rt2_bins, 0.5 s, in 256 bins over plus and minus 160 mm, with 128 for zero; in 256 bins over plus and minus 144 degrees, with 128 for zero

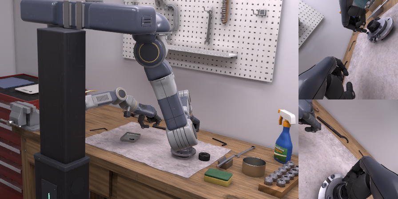R 478 -128 72, -1 -1 -100, 99 17 -1, 0, tips 21 44 80, 17 49 125, 6 44 74, -10 40 66, -22 39 60. L 495 72 72, 42 1 -91, -61 74 -27, 8, tips 17 -30 106, 18 -64 108, 7 -43 74, -10 -40 66, -21 -39 60. Base. Camera -932 -956 677, 78 57 -26, 60 -80 4

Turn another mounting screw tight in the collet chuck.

0 130 125 127 128 128 174 255 128 128 128 128 128 128 128 128 128 128 128 128 128 128 128 128 127 128 128 128 128 232 128 128 128 128 128 128 128 128 128 128 128 128 128 128 128 128 128 128
